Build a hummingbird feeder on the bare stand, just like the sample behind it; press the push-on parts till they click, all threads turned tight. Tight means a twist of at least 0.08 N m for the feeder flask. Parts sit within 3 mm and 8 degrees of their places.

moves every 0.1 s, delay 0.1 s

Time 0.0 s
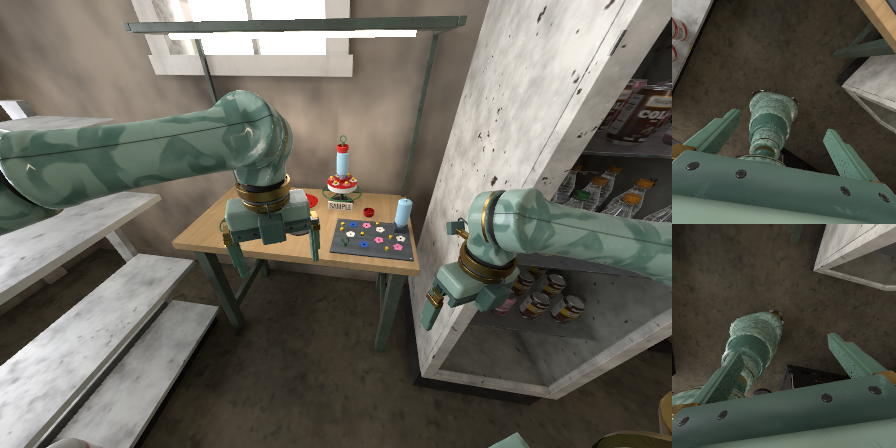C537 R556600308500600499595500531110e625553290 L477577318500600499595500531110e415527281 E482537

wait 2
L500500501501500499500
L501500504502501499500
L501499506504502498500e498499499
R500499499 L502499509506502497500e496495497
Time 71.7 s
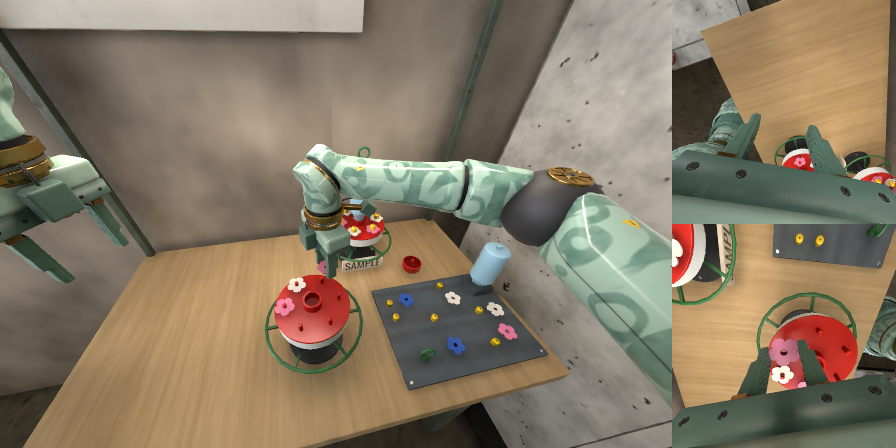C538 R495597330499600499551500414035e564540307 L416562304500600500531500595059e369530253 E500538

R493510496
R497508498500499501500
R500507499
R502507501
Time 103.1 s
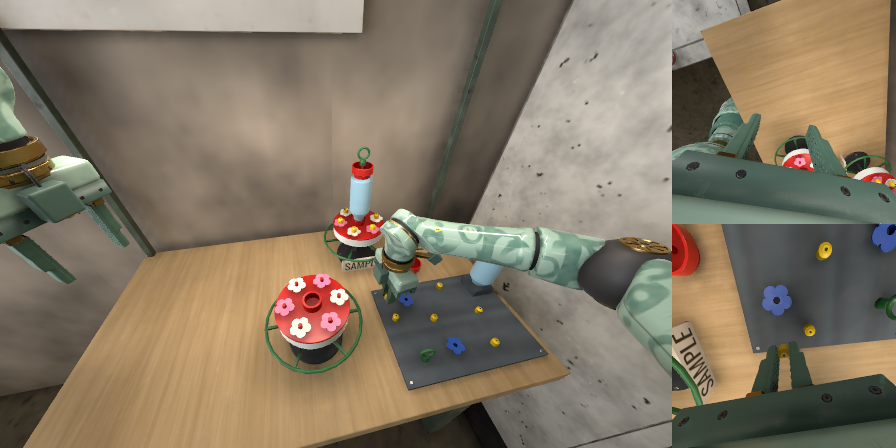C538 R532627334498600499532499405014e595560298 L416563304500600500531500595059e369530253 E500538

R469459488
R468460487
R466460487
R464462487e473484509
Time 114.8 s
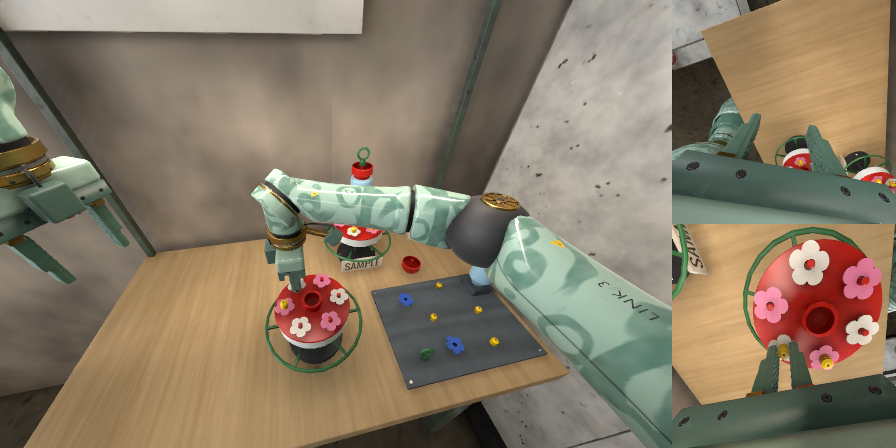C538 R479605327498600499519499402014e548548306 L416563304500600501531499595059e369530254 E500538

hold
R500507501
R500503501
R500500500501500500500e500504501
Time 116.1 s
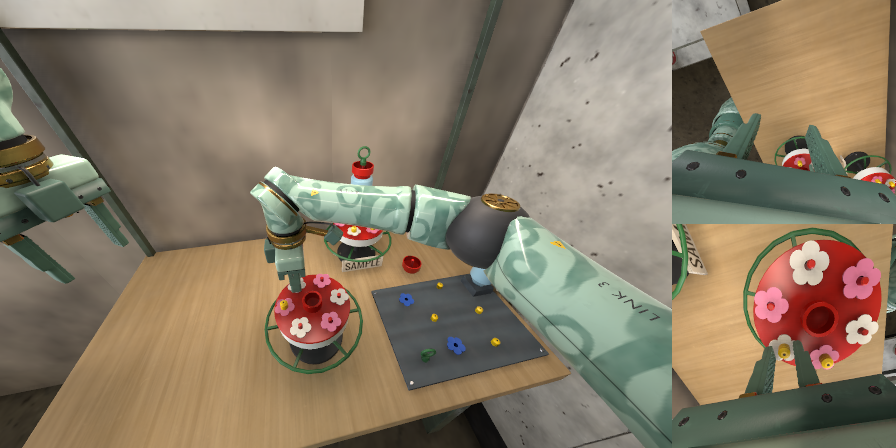C538 R479604326499600498519498402024e548548306 L416562304500600500531499595059e369530253 E500538

R524476499501499500500
R539481499500498500500
R550490499
R554499498499498500500
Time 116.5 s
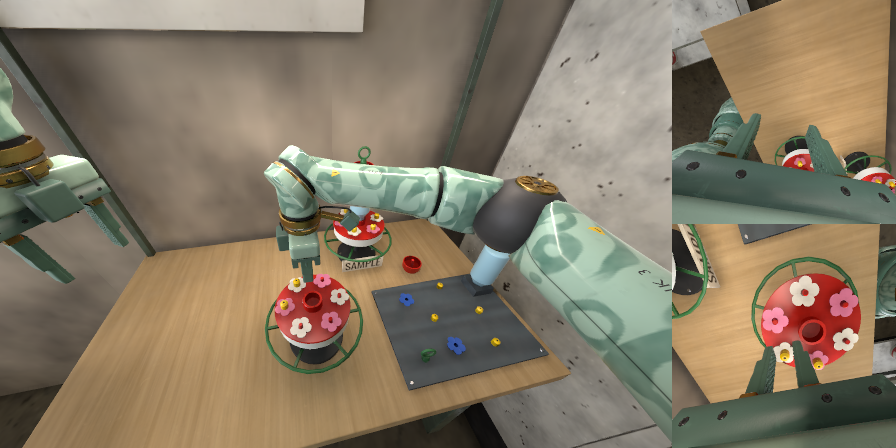C538 R486596326499600499520500402023e559542307 L416562304500600500531499595059e370530253 E500538

R554509498
R553516498499498499500e549512491
R552521499499497499500
R550524499
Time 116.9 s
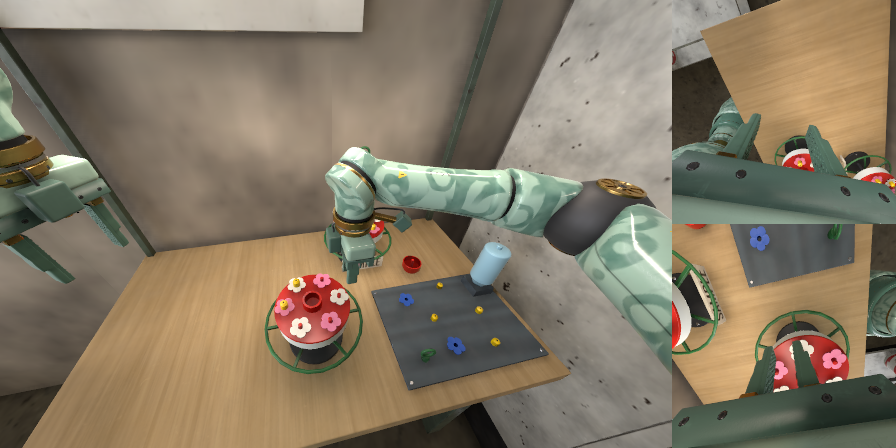C538 R511598326498600499523499403023e580544305 L416562304500600500531499595059e369530253 E500538

R549526498500498499500
R549525498500498500500
R550525499499497500500
R550525499
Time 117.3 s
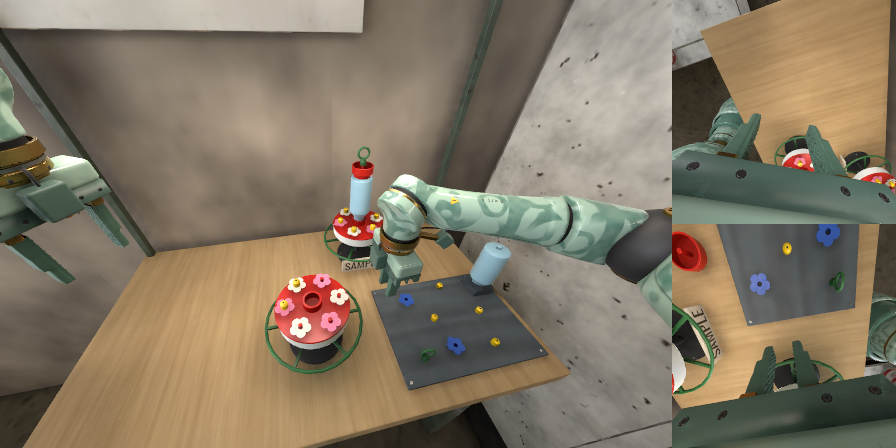C538 R531608326498600499526500404023e598549298 L416563304500600500531499595059e369530253 E500538

R549525498500498499500
R547525498500498499500
R542525499500498500500
R535525499500498500500
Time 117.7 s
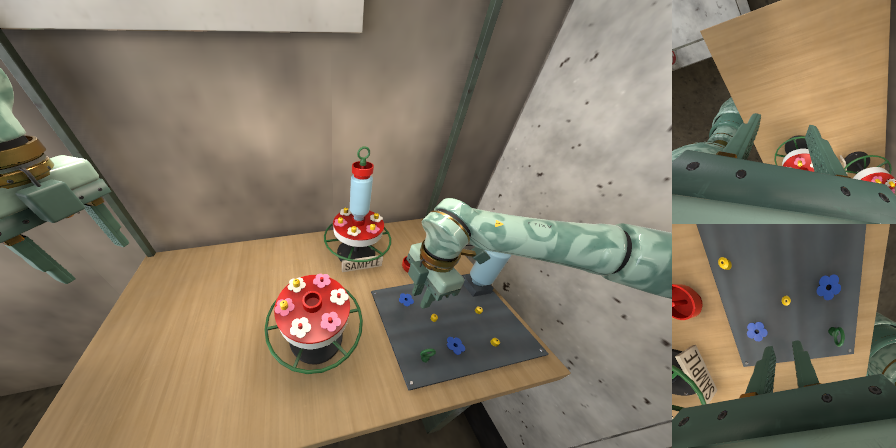C538 R552619325499600499530499404023e613553288 L416563304500600500531499595059e369530253 E500538

R523524499
R512521500
R504513500
hold
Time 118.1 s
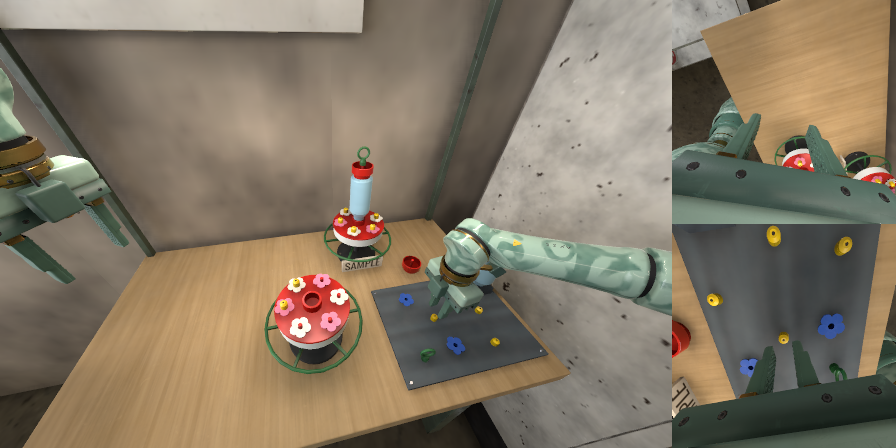C538 R562629325498600498531499405023e618557283 L416562304500600500531499595059e369530253 E500538

hold
hold
R500508500
R500516500
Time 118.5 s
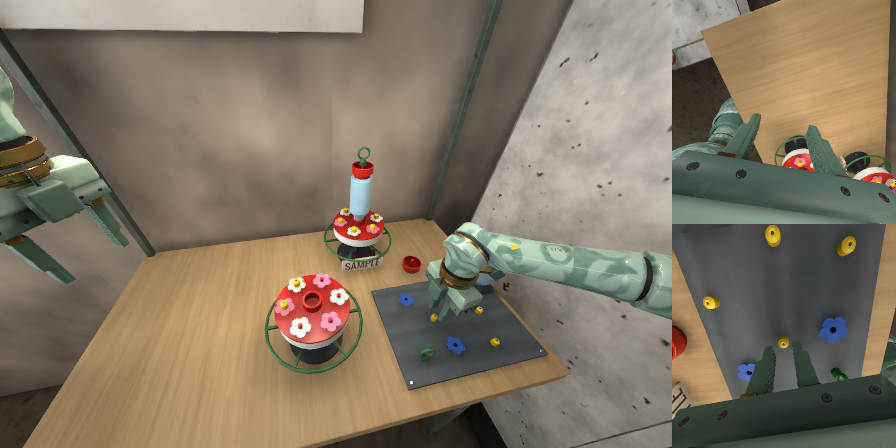C538 R563631325499600499531499405023e618558283 L416563304500600500531499595059e369530253 E500538

R500518499
R499514499
R499508499
hold
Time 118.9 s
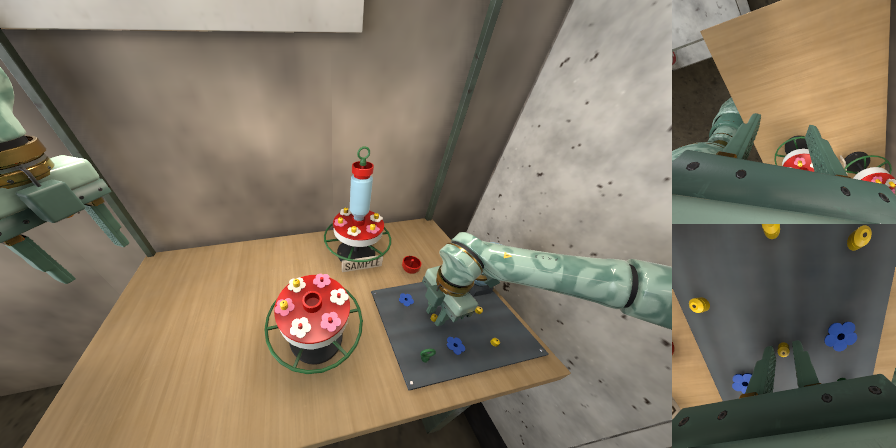C538 R563637325499600498531499405023e617561283 L416563304500600500531500595059e369530253 E500538

hold
R501499500500499500477
hold
R500500500
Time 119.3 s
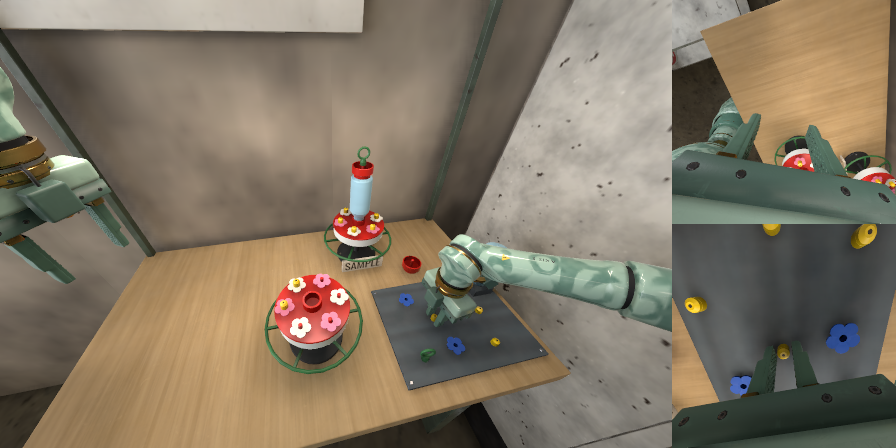C538 R563638325499600499532499405014e617561283 L416563304500600500531499595059e369530253 E500538

hold
R499498499
R498487499
R494476498
R482470494
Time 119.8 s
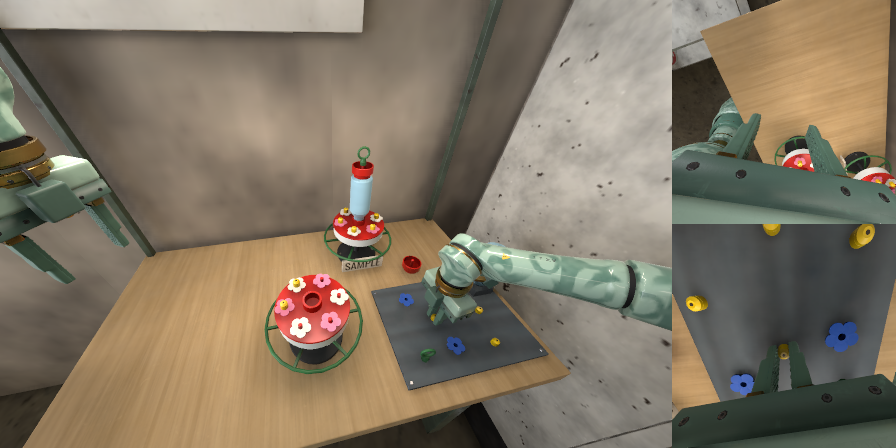C538 R562636325499600499532499405014e617560283 L416563304500600500531500595059e369530253 E500538

R469469491
R461470489
R457471488
R456472487500501500500
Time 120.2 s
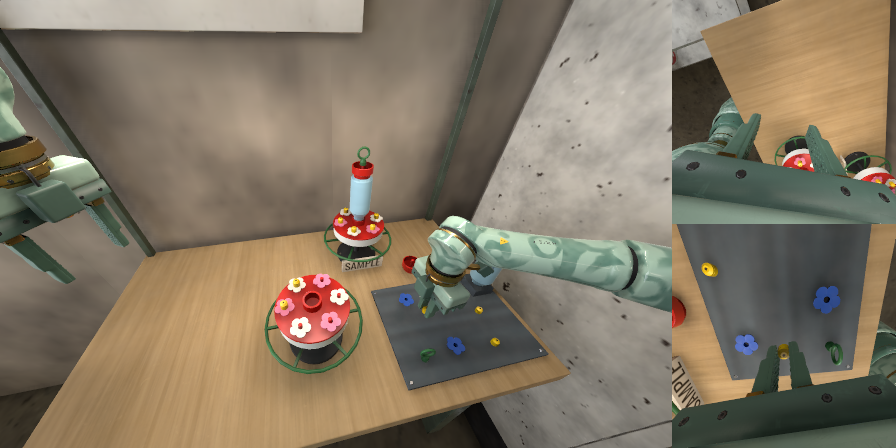C538 R551623322499600499532499405014e613555287 L416563304500600500531500595059e369530253 E500538

R457472487
R456472487
R456473487e469494519
R456473487
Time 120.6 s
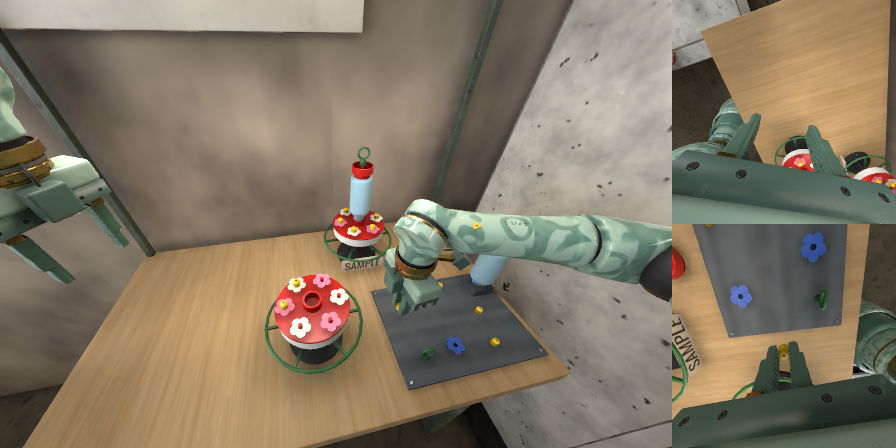C538 R533611317499600499531499405014e602551296 L416563304500600500531500595059e369530253 E500538

R456473487
R455474487
R454477487
R453482486
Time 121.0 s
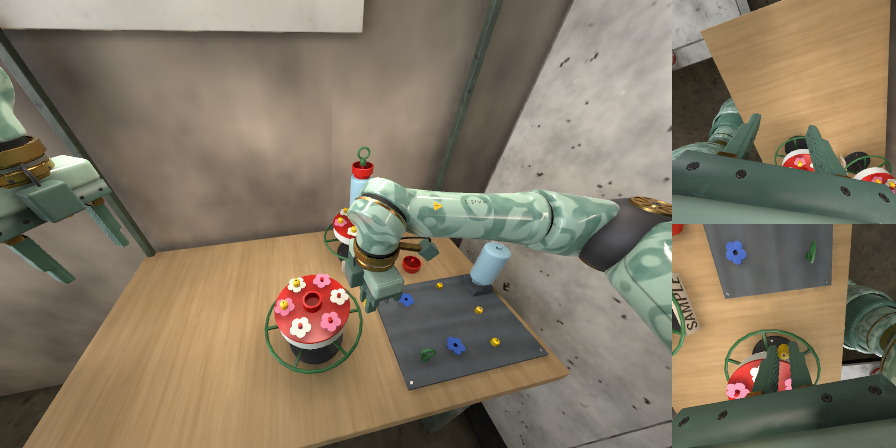C538 R514600311499600499531499405014e586547303 L416563304500600500531500595059e369530253 E500538

R453486486
R456493487
R462500488
R472508491
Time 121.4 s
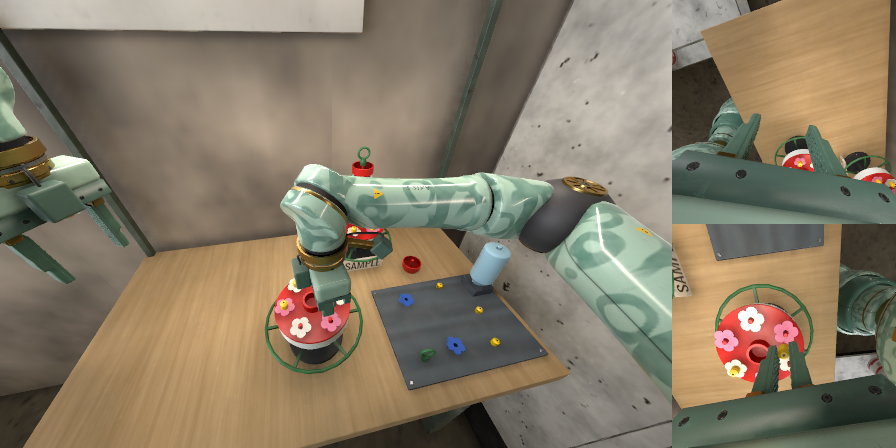C538 R495594305500600498531498405014e567543307 L416563304500600500531500595059e369530253 E500538

R483512495
R493509498
hold
hold
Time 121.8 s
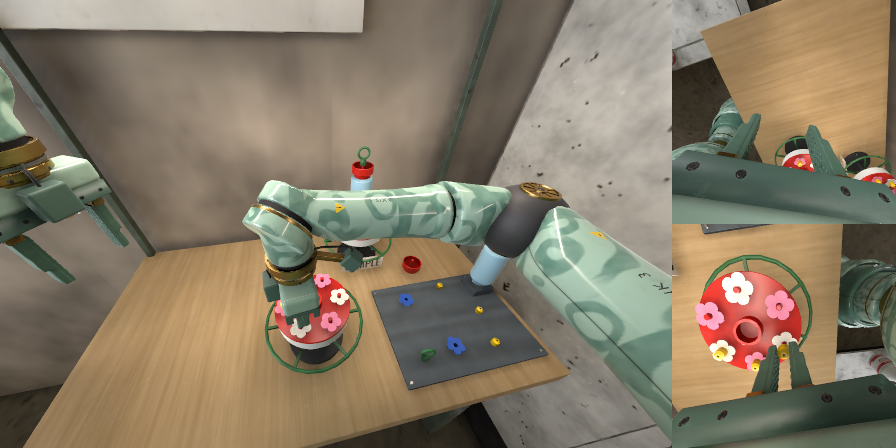C538 R486598303499600498531498405014e558545307 L416563304500600500531500595059e369530253 E500538

R500499500
R499500500
R497503499
R496506498
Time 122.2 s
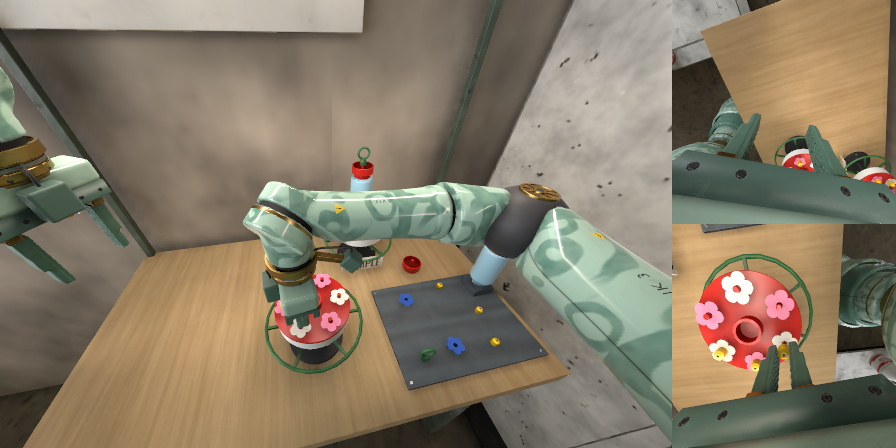C538 R486598303499600498531499405014e558545307 L416563304500600500531499595059e369530253 E500538

R496508499
R498508499e498509500
R500507499
R502506500
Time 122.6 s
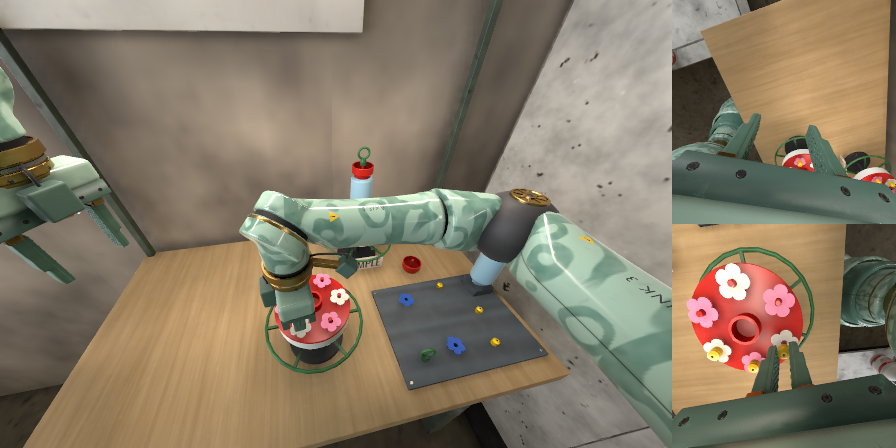C538 R485601302499600498531499405014e557548307 L416563304500600500531500595059e369530253 E500538

R502505500
R500505500
R500504500
hold
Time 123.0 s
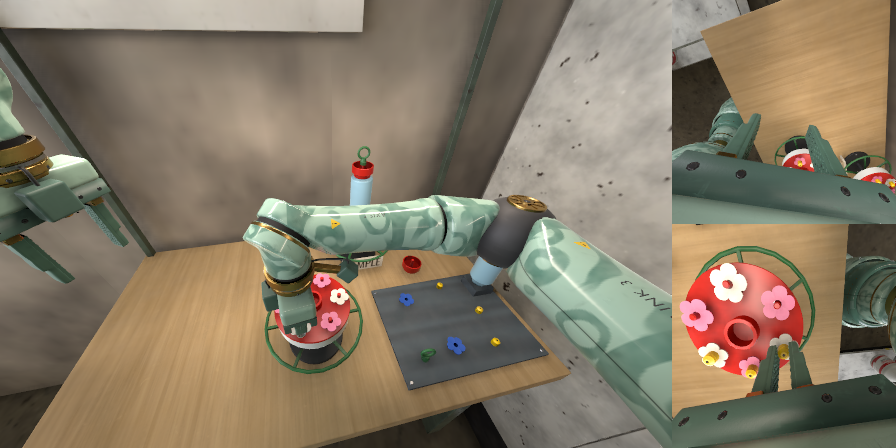C538 R485603302499600498531499405014e557550307 L416562304500600500531499595059e369530253 E500538

hold
R500503500
R500507500
R500509500
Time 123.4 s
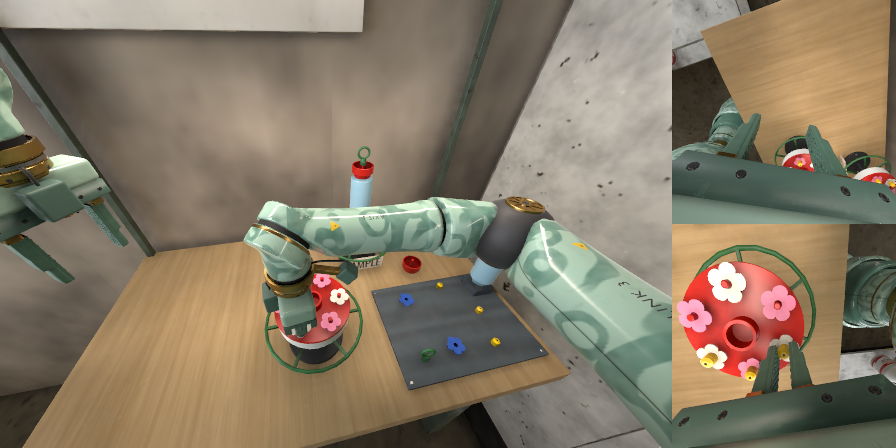C538 R485604302499600498531499405014e557550307 L416562304500600501531499595059e369530254 E500538

R500511501
hold
R500510501
R500507501
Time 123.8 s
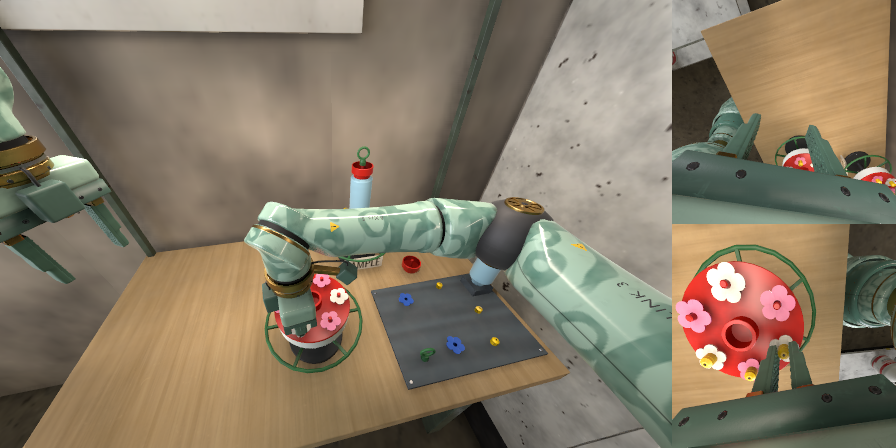C538 R485604303499600498531499405014e557550307 L416562304500600501531499595059e369530254 E500538

R500503500
R500500500
R500498500
R500497500
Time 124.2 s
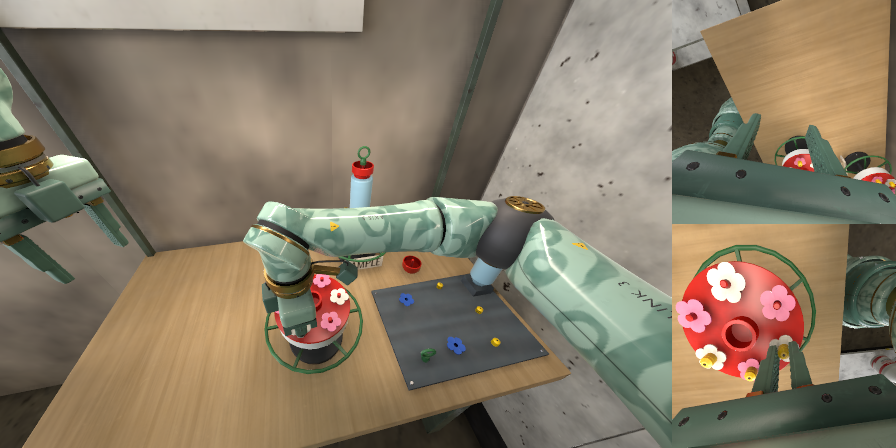C538 R485604302499600498531498405014e557550307 L416562304500600500531500595059e369530253 E500538

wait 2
R500498500500500500510
R500497500500500500509
R504487501
R510477504
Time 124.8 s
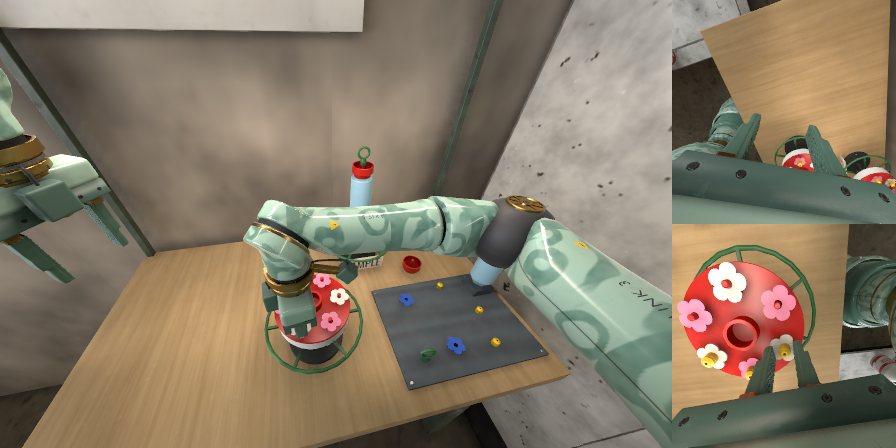C538 R485604302499600498531498405024e557549307 L416562304500600500531499595059e369530253 E500538

R524476511
R538481519
R547489524e545494496
R550496525500500500500e547499493
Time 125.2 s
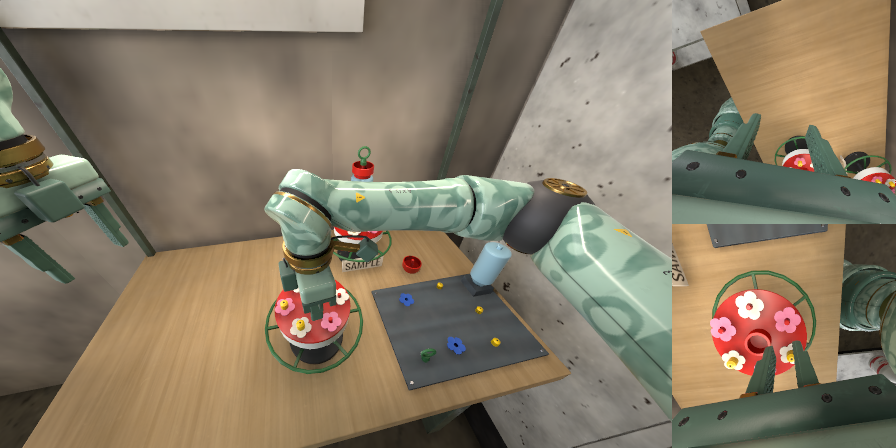C538 R492596306499600498531499405023e567543307 L416562304500600500531499595059e370530253 E500538

R550504525500500500503
R549510525
R549516525
R548520524
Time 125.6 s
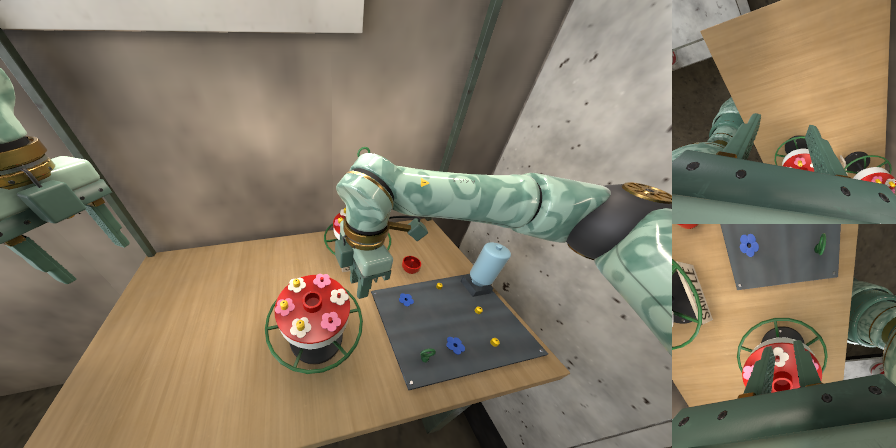C538 R515596318498600498532499405026e586544303 L416563304500600500531499595059e369530253 E500538

R547522523500500499500
R546521523
R547522524
R547521524
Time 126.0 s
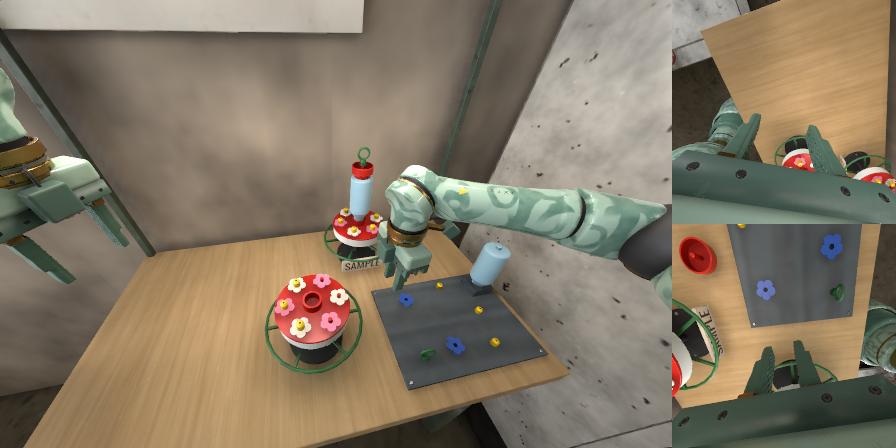C538 R534605329499600498532499405026e599547298 L416563304500600500531499595059e369530253 E500538

R547522523
R547521523
R546522523
R545522523
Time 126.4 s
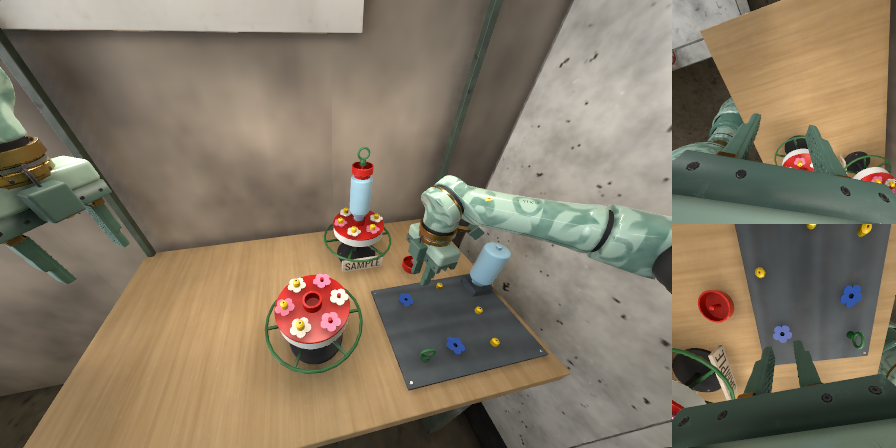C538 R552614338498600498531499405026e608550292 L416563304500600500531499595059e369530253 E500538

R541522521
R534522517
R522523511
R511522506
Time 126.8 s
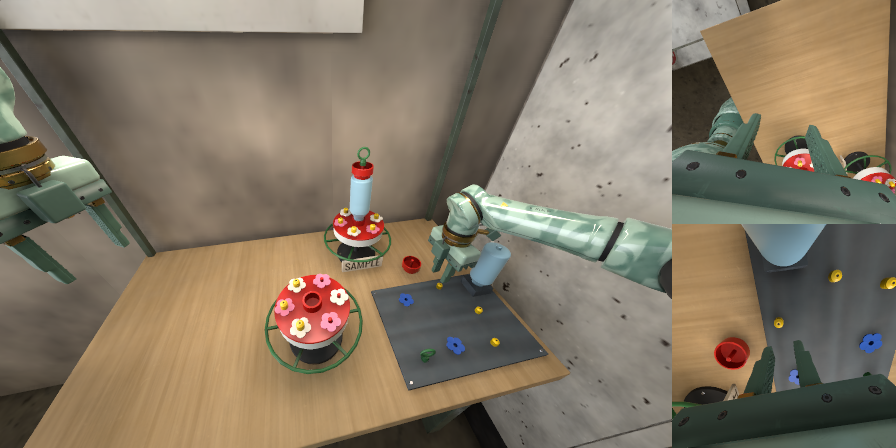C538 R571624348498600498531499405026e610554290 L416563304500600500531499595059e369530253 E500538

R503514502
hold
hold
hold
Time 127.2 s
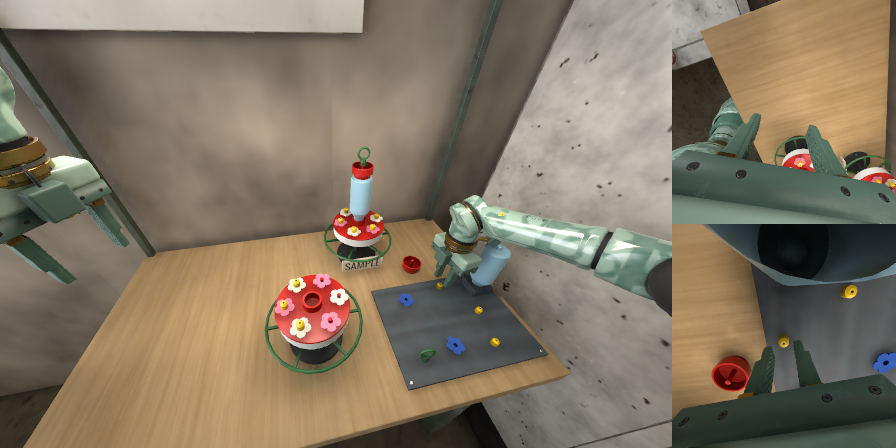C538 R574631350498600499531499405026e609557290 L416563304500600500531500595059e369530253 E500538

R500507500
R500515500e497512501
R500518500
R500515499
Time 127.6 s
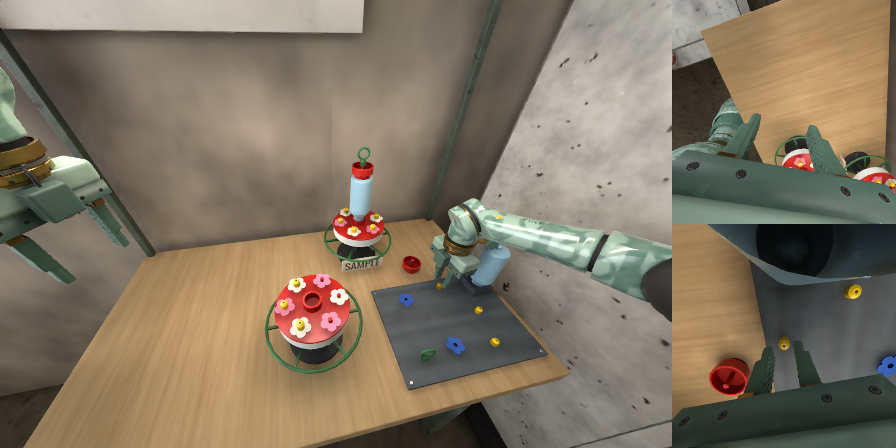C538 R574634350499600499531499405026e609559290 L416563304500600500531500595059e369530253 E500538

R500508499500499500500
hold
R500500500500500500500
hold
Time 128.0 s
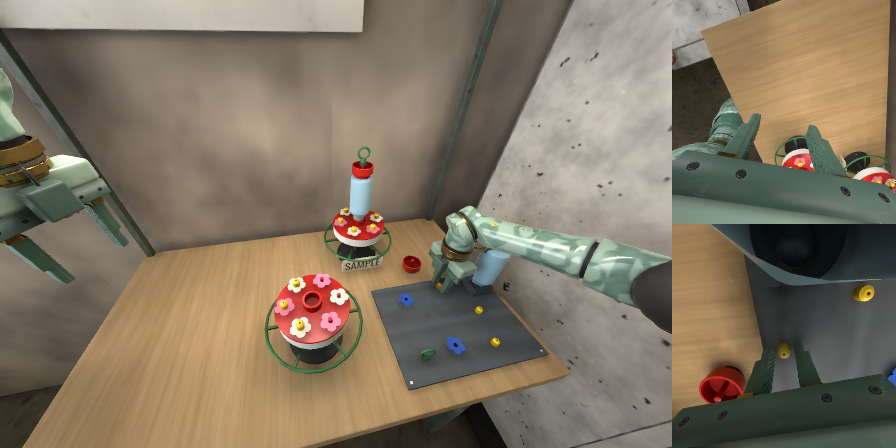C538 R574638350499600499532499405026e608561290 L416562304500600500531499595059e369530253 E500538

R500500499500500500474
hold
hold
R500499500
R498492499
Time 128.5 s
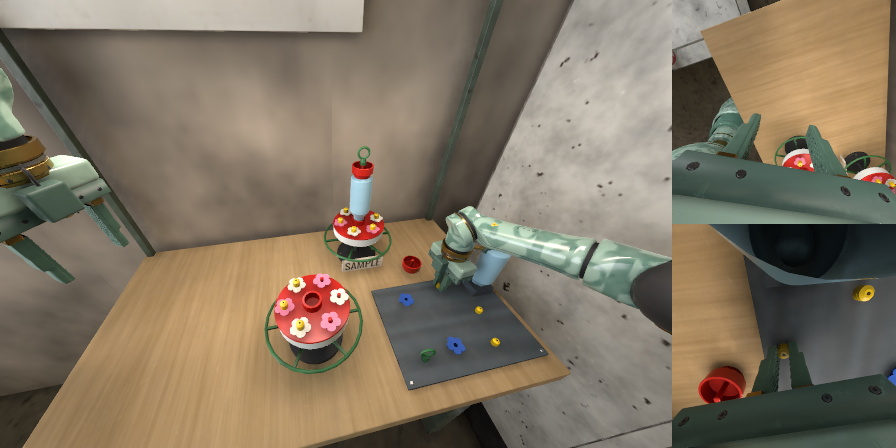C538 R574638350499600499532499405014e608561290 L416562304500600500531500595059e369530253 E500538

R495481497
R487473492
R475472485
R464474479
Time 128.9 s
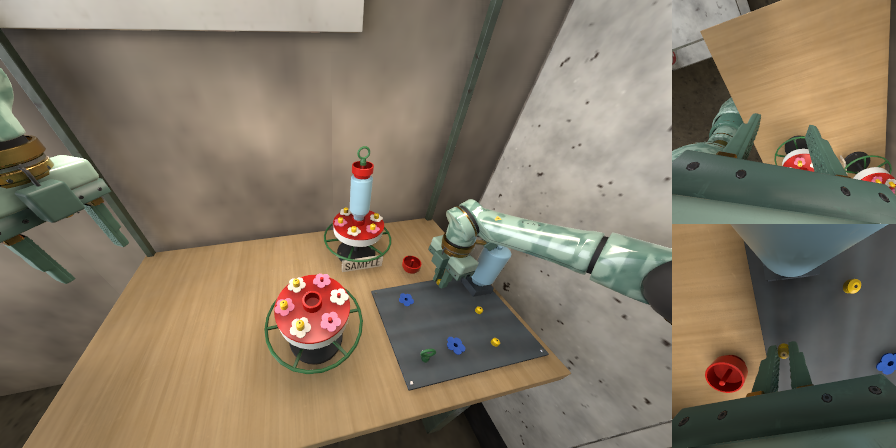C538 R572631348499600499532499405014e609558290 L416562304500600500531500595059e369530253 E500538

R459477476
R456478475
R456478475
R456479474
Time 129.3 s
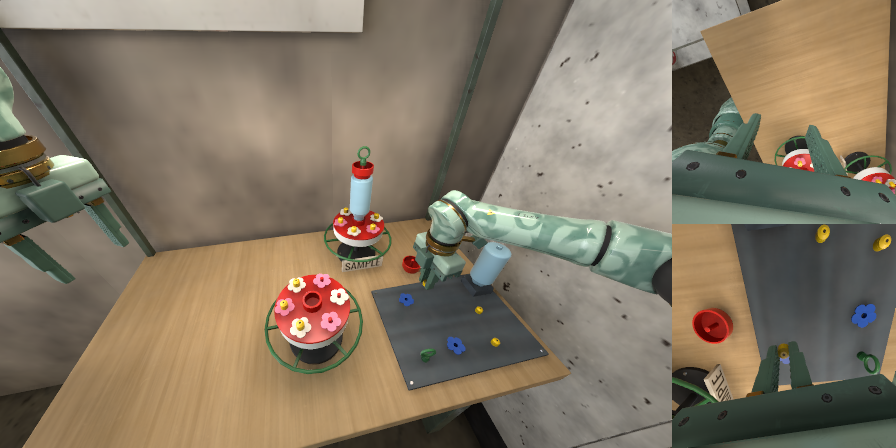C538 R556621339499600499532499405014e608554292 L416562304500600500531500595059e369530253 E500538

R455479474
R455479474
R456479474
R456479475
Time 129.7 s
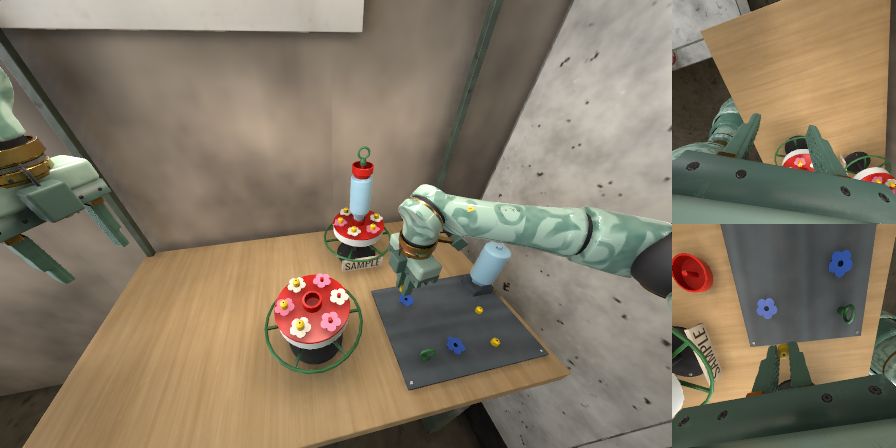C538 R537612328499600498532499405014e601550296 L416562304500600500531500595059e369530253 E500538

R456479475500500501500
R456479474
R457479474e467495512
R459480475500500500500e465496511
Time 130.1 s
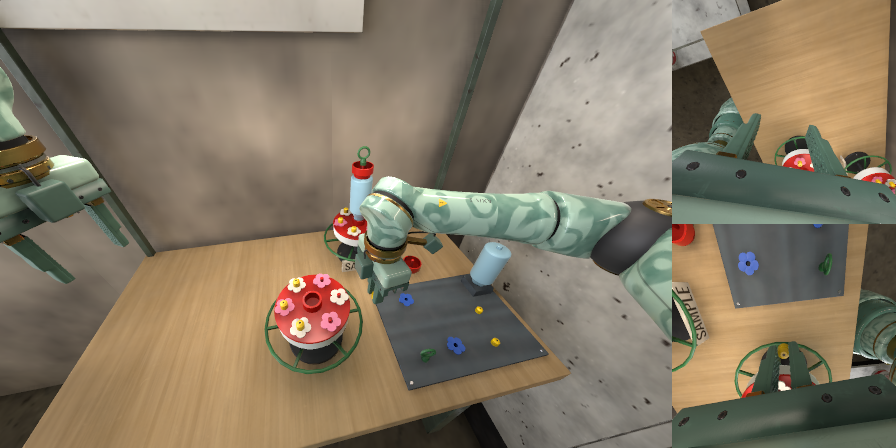C538 R521604318499600499532499405014e590547302 L416562304500600500531500595059e369530253 E500538

R462483477
R469491482
R478499487
R487504492
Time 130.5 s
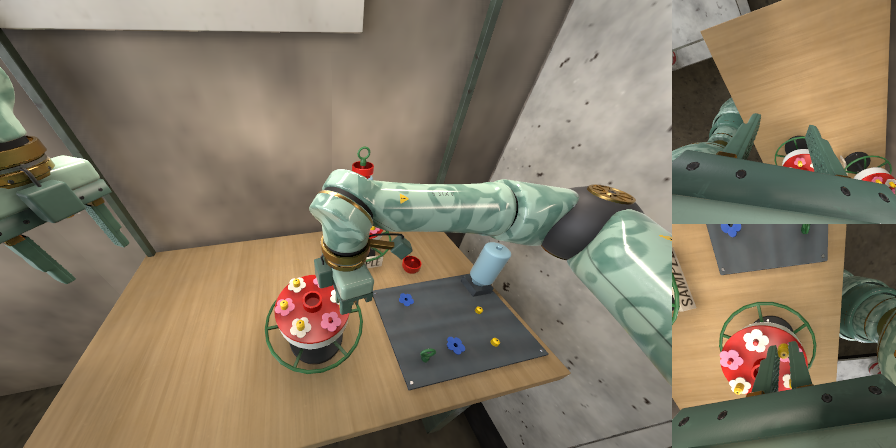C538 R503597308500600499532499405014e575545306 L416563304500600500531500595059e370530253 E500538

hold
hold
hold
hold
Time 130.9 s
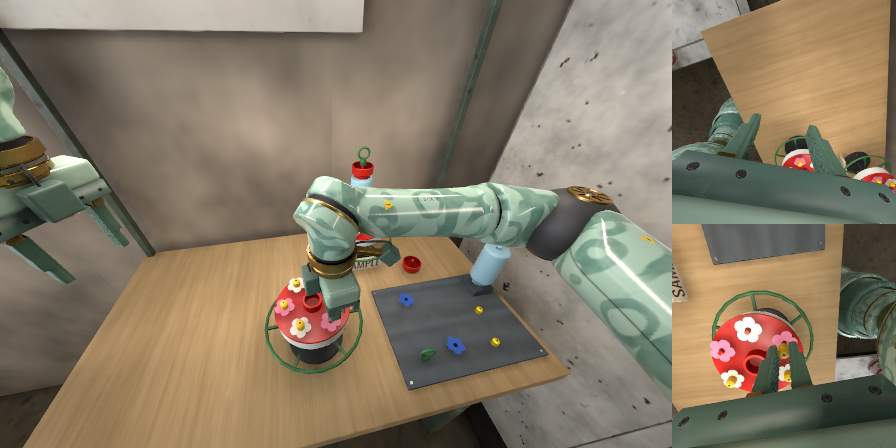C538 R500598306499600498532499405014e572546306 L416563304500600500531500595059e369530253 E500538

R498504499
R495507498
R495508498
R497508499
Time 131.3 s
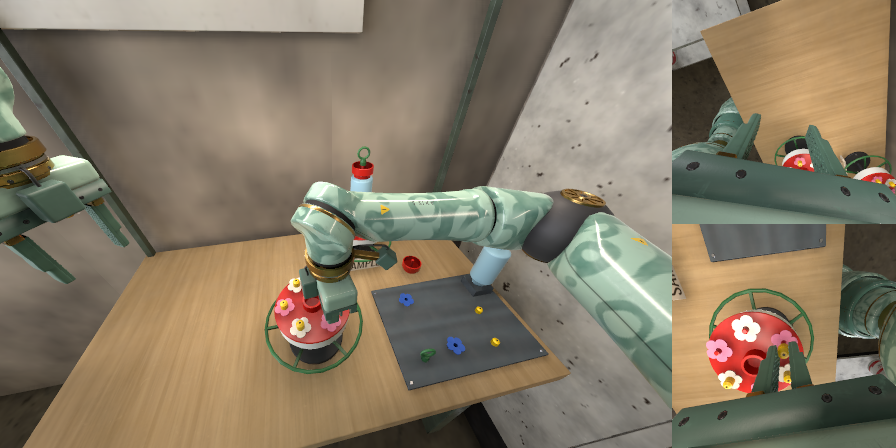C538 R499600305499600498532499405014e571547306 L416563304500600500531500595059e369530253 E500538

R500508500
R502507501
R502505500
R500505499
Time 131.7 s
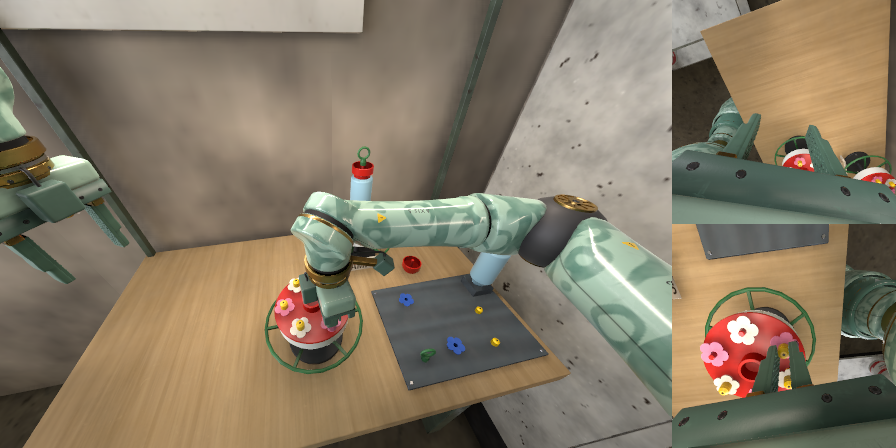C538 R498603305499600498532499405014e571549306 L416563304500600500531500595059e369530253 E500538

hold
hold
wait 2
R500504500
R500507500
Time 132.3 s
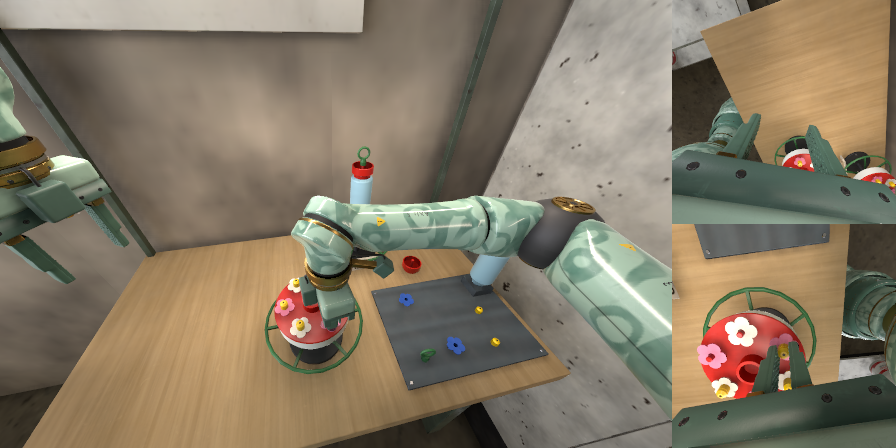C538 R498604305499600498532499405014e571550306 L416563304500600500531500595059e369530253 E500538

R500510501
R500512501
hold
hold
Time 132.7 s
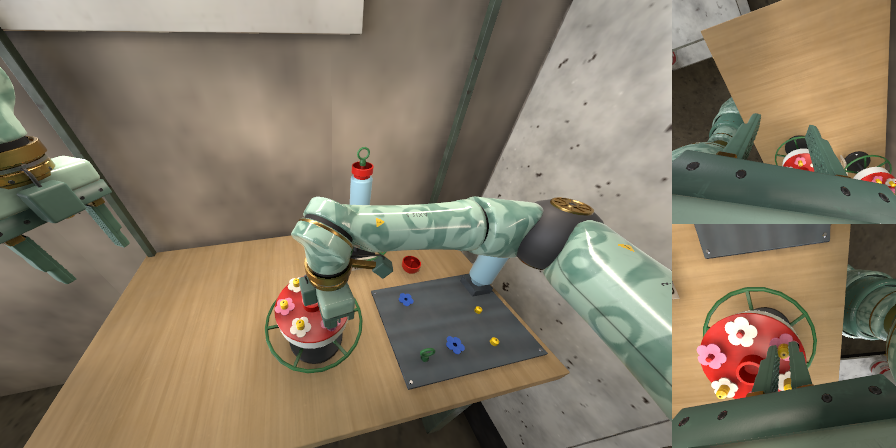C538 R498605306499600499532499405014e571550307 L416563304500600501531499595059e369530254 E500538

R500508500
R500504500
R500501499
R500499499
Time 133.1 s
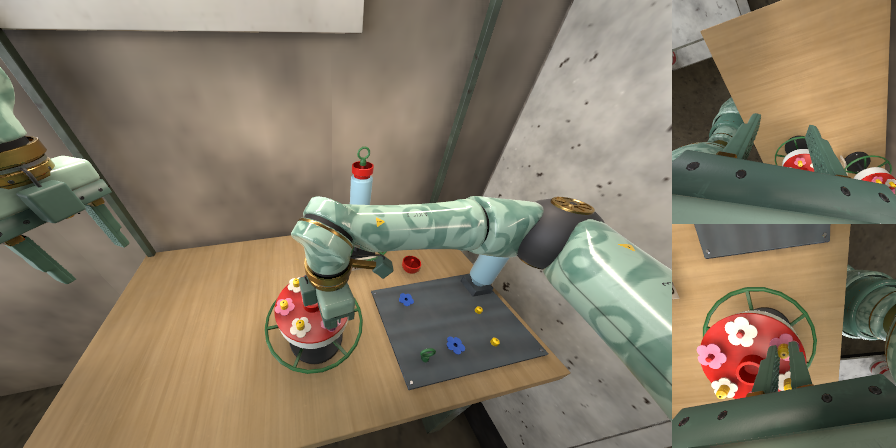C538 R498604306499600499532499405014e571550307 L416563304500600500531500595059e369530254 E500538

hold
R500498499
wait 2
R500497499
R500496499
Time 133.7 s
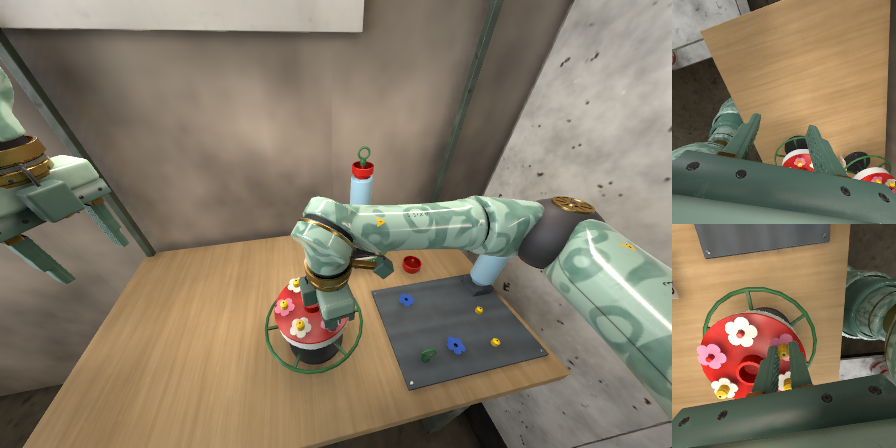C538 R498604305499600498532499405014e571550306 L416563304500600500531500595059e369530253 E500538

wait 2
R500498499500500500510
R501498499500500500509
R506490499
R514484500
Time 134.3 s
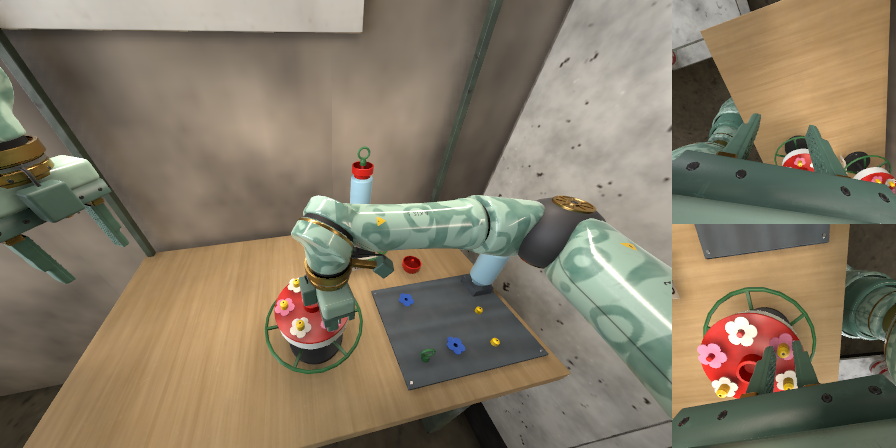C538 R498604305499600498532499405023e571549306 L416562304500600500531499595059e369530253 E500538

R531490502
R546502502e545504490
R554511502
R555515502499500500503
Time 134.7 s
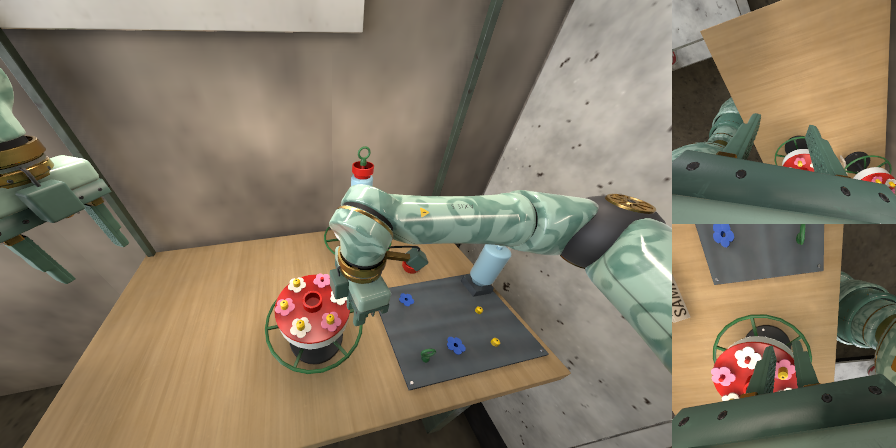C538 R513601306499600499532499405023e583547304 L416562304500600500531499595059e369530253 E500538

R555516502
R556516502
R556515502
R556516502
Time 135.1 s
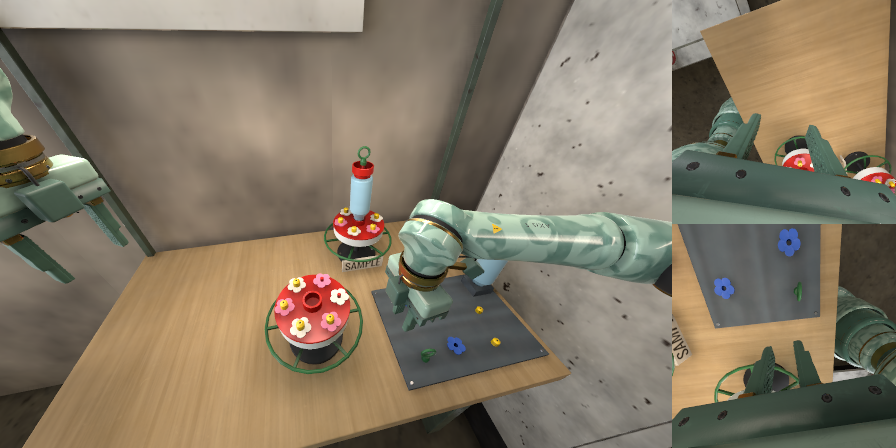C538 R537608308498600498532499405026e605550294 L416562304500600500531499595059e369530253 E500538

R555516503
R555515503
R555515502
R555516502
